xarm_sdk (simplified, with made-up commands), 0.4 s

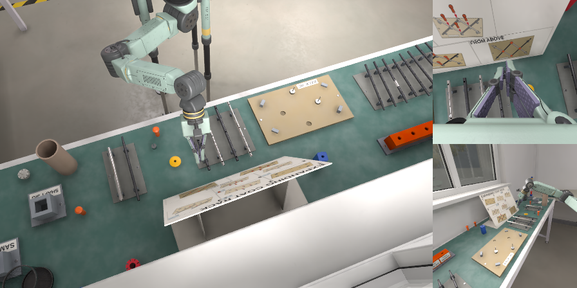R 849 -98 146, 53 -7 -85, -12 -99 0, 3. Base. Camera 1230 -176 1094, -39 14 -91, 29 96 2
arm.set_servo_cartesian([849.1, -98.0, 145.5, 179.9, -32.1, -6.9])
arm.set_gripper_position(21)
base.move(0.0, 0.0, 0.0)

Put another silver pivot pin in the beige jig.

arm.set_servo_cartesian([835.8, 1.9, 143.8, 180.2, -31.8, 2.1])
arm.set_gripper_position(0)
base.move(0.2, -0.1, 0.0)
